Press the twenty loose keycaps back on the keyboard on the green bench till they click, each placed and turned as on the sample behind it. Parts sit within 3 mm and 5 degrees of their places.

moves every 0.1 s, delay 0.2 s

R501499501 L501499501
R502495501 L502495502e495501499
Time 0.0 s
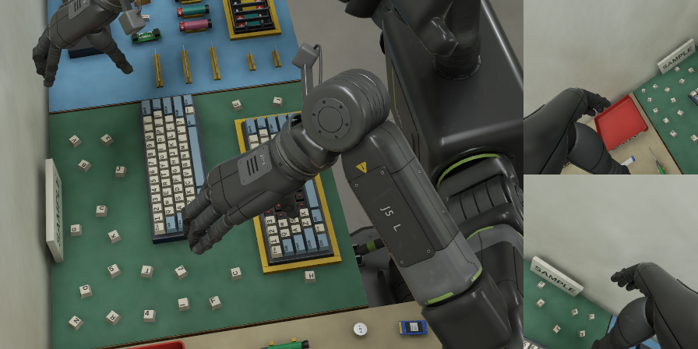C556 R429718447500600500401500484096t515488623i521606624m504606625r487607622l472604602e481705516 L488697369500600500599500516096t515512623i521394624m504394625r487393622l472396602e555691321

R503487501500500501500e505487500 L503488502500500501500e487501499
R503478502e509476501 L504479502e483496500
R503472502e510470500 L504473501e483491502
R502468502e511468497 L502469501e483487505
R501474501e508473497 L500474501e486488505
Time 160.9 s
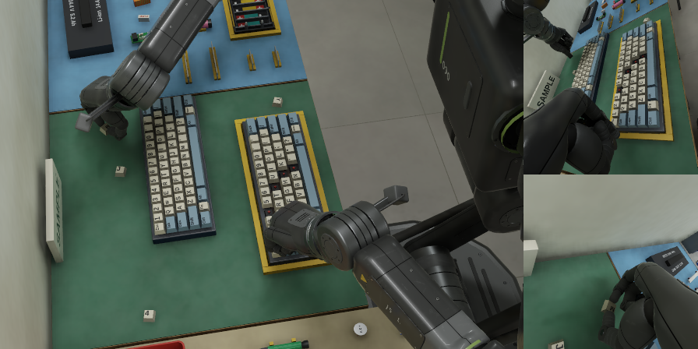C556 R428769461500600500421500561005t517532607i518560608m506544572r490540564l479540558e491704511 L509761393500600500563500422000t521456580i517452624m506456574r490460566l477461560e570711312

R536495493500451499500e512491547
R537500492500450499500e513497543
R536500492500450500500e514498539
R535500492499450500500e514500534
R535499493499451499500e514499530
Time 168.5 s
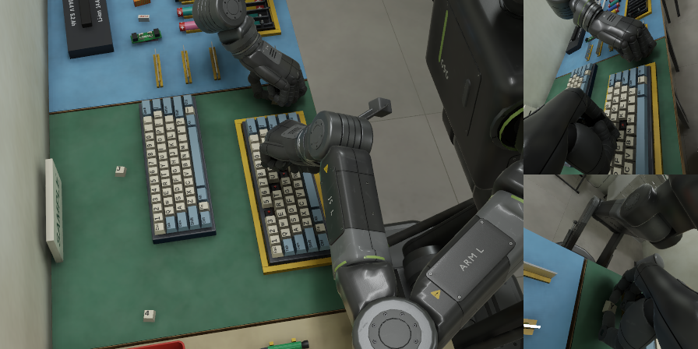C556 R501777482496598483598500481005t517532607i518560608m507543572r491541564l478540558e513715557 L508762425500600500563500422000t521456580i517452625m506456574r490460566l477461560e538714328

R501475484500526500500e507488509 L509499425e581490464
R501480476500539500500e510490511 L508499425
R501489472500546500500e511493512 L508500426
R501496470499548500500e509496509 L507500431
R500499472499545500500e506496507 L505500450
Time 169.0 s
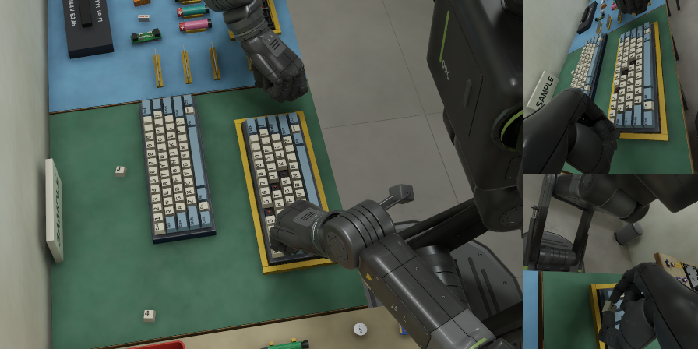C556 R501766473489599488577501436005t517532607i518560608m507543572r491541564l478540558e517710561 L511761387500600500563500422000t521456580i517452624m506456574r490460566l477461560e578709310

R500499475499540500500e501495501 L503499471
R499500477499537501500 L501499485
R500501478500536501500 L500499493
R500500478499536500500e487504485
R500499477499536500500e482510479 L500500500
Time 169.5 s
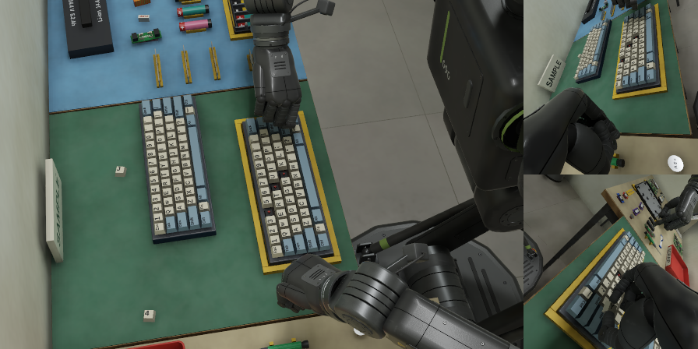C556 R501766461483598498517501402005t517532607i518559608m507543572r491541564l478540558e516708561 L512761371500600500563500422000t521456580i517452624m506456574r490460566l477461560e591708309

R499499477499537500500
R499499476499539500500
R498499473499543501500
R498499470500548501500
R498499468500551500500e467516414
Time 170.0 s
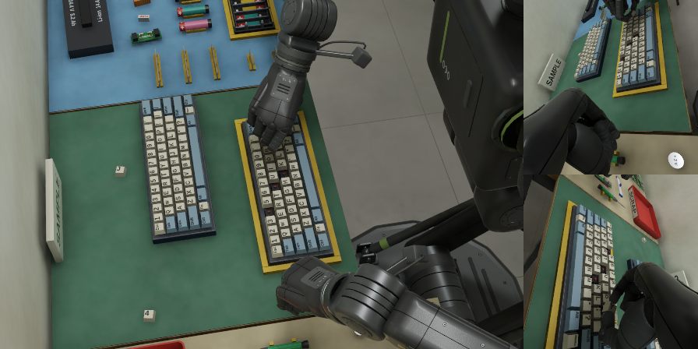C556 R500766449485598509453501412005t517532607i518559608m507543572r491541564l478540558e503715544 L512761371500600500563500422000t521456580i517452624m506456574r490460566l477461560e591708309

R498499468500551500500e476510410
R498501472500546501500e485495417
R499504477501539501500e491481431
R499505487501526501500e496479455
R500505495500513500500e499486478
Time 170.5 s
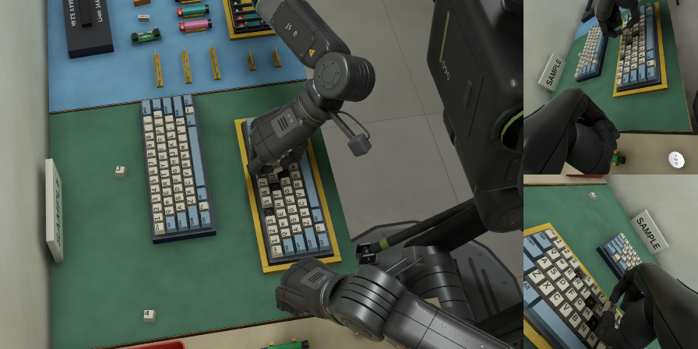C556 R499767434496599517404500473005t517532607i518559608m507543572r491541564l478540558e491716505 L512762371500600500563500422000t521456580i517452624m506456574r490460566l477461560e591708309

R500504500500504500500
hold
hold
hold
R501504500
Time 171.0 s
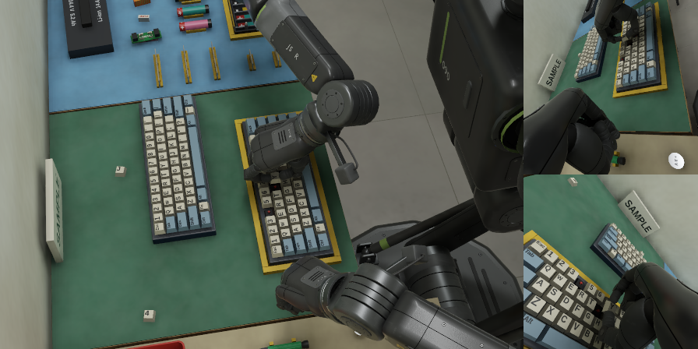C556 R499769433497598517401500485005t517532607i518559608m507543572r491541564l478540558e491712499 L512761371500600500563500422000t521456580i517452624m506456574r490460566l477461560e590708309

R501509501
R501511501
R500508501
R500504501
R500502501i500499500
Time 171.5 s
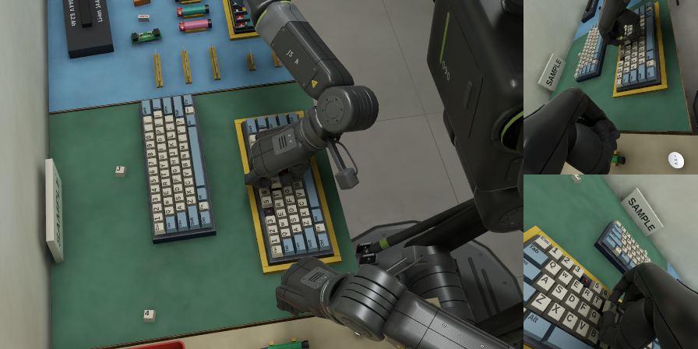C556 R499773432497598517401500484005t517532607i518559608m507543572r491541564l478540558e491715499 L512761371500600500563500422000t521456580i517452624m506456574r490460566l477461560e590708309

hold
Rt500499500i500501500
Rt500498500i500502500
R500499501t500497501i500503500 L500499502
R500496501t500497500i499504500 L499499508500501500500
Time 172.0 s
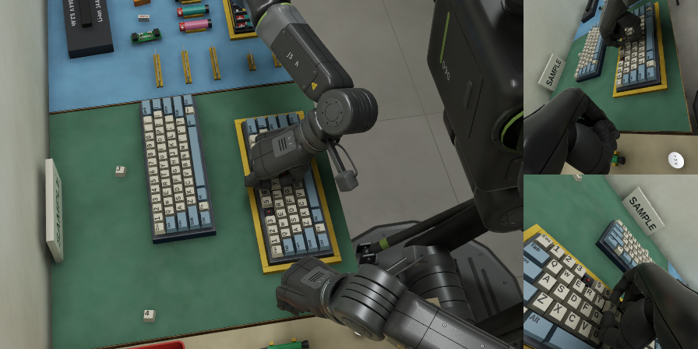C556 R499773432497598517401500484006t517531607i518560608m507543572r491541564l478540558e491715499 L512761371500600500563500422000t521456580i517452624m506456574r490460566l477461560e590708309

R500491501500499500500t500499500i499502501 L496499517500503500500
R500486502t500501499i499502500m500500501r500500501l500500501e498481501 L491499536500506500500
R500482507499496500500i500501500e498471508 L487499553500509500500
R497479523497486499500m500500502e500470539 L484499565500510500500
R496480541496474498500r500499501e506483578 L484499567500511500500
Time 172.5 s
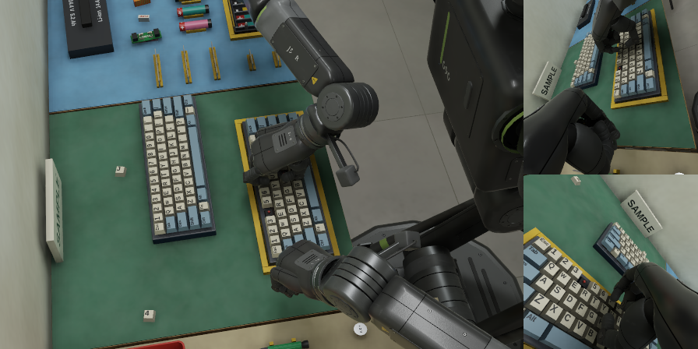C556 R499768433496598517402500482009t517530606i518564608m507543573r491541565l478540558e491709500 L509761383500600500557500418000t521456580i517452624m506456574r490460566l477461560e578710310

R495485553495467497500l501499501e520493602 L486499561500510500500
R496489556495465497500 L488499554500509501500
R497492553495466496500 L490498547500507501500
R497495547496468496500 L491498540501506500500
R496498542497471496500 L491499536501506500500
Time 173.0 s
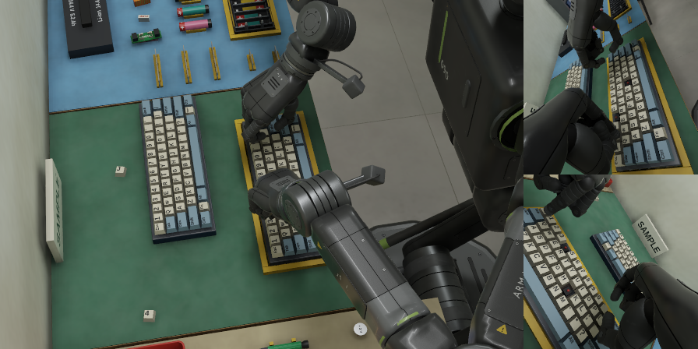C556 R497762457495600507424501435009t517530606i518564608m507543574r491540566l479539559e505704547 L503761413500600500542500409000t521456580i517452624m506456574r490460566l477461560e547712322

R496499540497473496500 L491500534500506500500e468498523
R496499535497476497500 L493500530500505501500e473498522
R496498527498481498500 L495499524500504501500
R498499517499487499500 L497499515
R500499507
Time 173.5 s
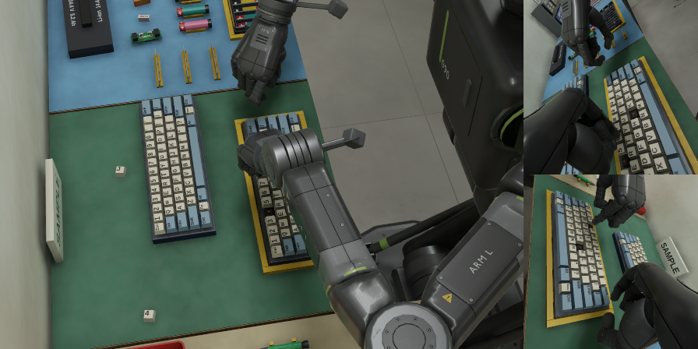C556 R495761475499600500459500409009t517530606i518564608m507543574r491540566l479539559e529704571 L499761430500600500534500406000t521456580i517452624m506456574r490460566l477461560e533713333

hold
L502499498501501500500
hold
L501499500500500500500
hold
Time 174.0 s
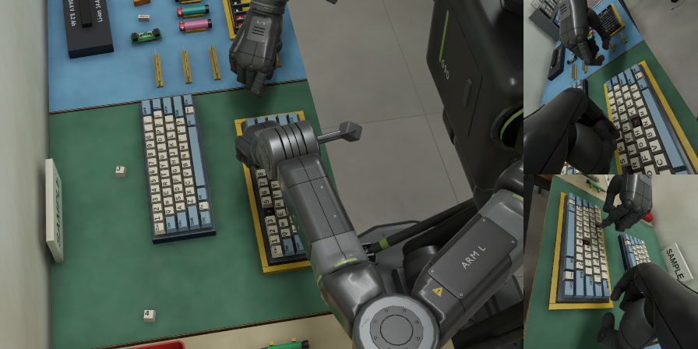C556 R495761477500600500464500407009t517530606i518564608m507543574r491540566l479539559e531704572 L498761431500600500532500405000t521456580i517452624m506456574r490460566l477461560e531713335

hold
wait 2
L501499498
R501499499
hold
hold
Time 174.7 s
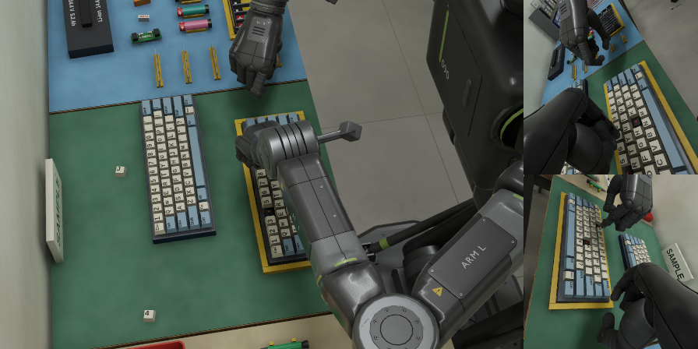C556 R495761477500600500464500407009t517530606i518564608m507543574r491540566l479539559e531704572 L498761431500600500533500405000t521456580i517452624m506456574r490460566l477461560e531713335

hold
L501508499
L501517499
L501519499
L500514500
L500512500
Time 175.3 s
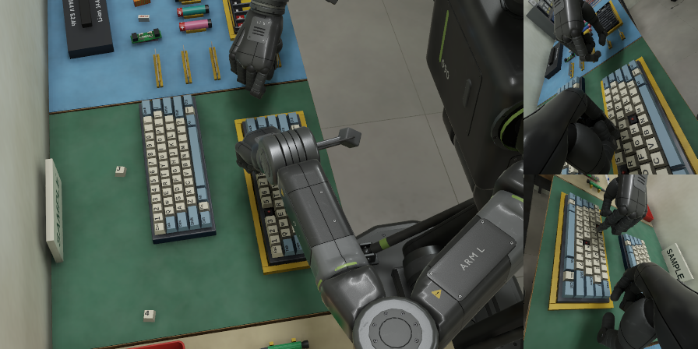C556 R495761477500600500464500407009t517530606i518564608m507543574r491540566l479539559e531704572 L498767431500600500533500405000t521456580i517452624m506456574r490460566l477461560e532716335

L501513500
L502514499
L502518497i500498501
L503518496i499496502
R499499497 L503516495i499494502
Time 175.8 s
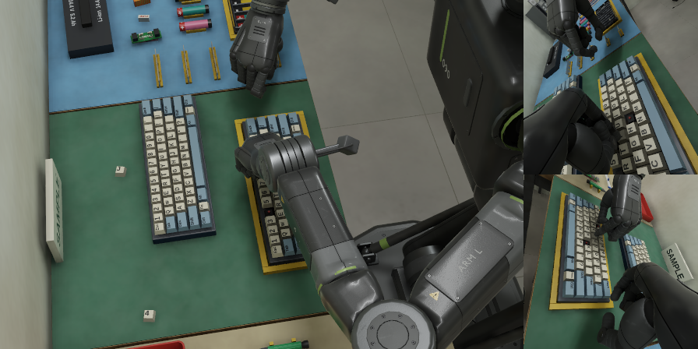C556 R496761478500600500464500407009t517530606i518564608m507543574r491540566l479539559e531704572 L498769432499600502533502406000t521456580i518457623m506456574r490460566l477461560e532718335

R496500491500502499500 L504508495
R492501482499506498500 L504499495i498491503
R484502464499512497500e464495472 L503491496
R477503448498518496500e451495458 L502483496i499494502
R473505438497522495500e446499445 L503479489500499500500i500501500
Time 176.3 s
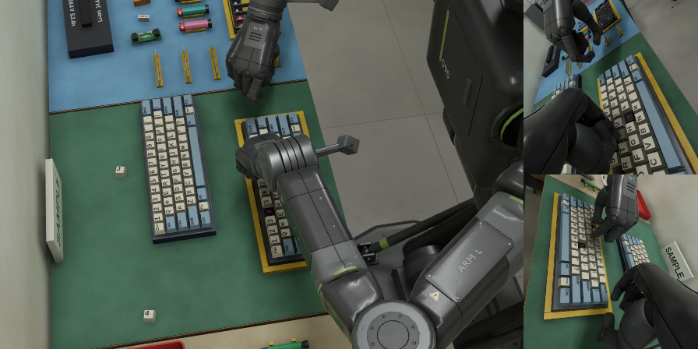C556 R492762470502600499456500410009t517530606i518564608m507543574r491540566l479539559e523703567 L498768431500600500533500405000t521456580i517450625m506456574r490460566l477461560e532717335

R471506435496524495500e451505440 L507482476500497500500i500503499e518487482
R471506433495524495500e457510437 L512488453500494500500e540489466
R471505433495524496500e464512435 L517493434500491500500e561492457
R472506434495524497500e471515434 L520498423500490500500e575495457
R472505434494525497500e477515432 L521499420500489500500i500501500e582494464
